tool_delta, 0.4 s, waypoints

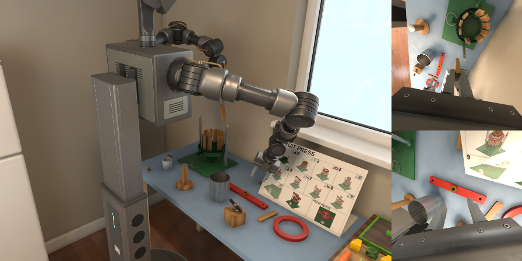R 303 761 1225, -25 93 28, 89 33 -31, 49. L 143 499 1545, 13 98 -15, 68 2 73, 11. Base. Camera 1667, 0 40 92, 100 -1 0

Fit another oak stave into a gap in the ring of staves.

R420571527466493557500 L542507546492516420489
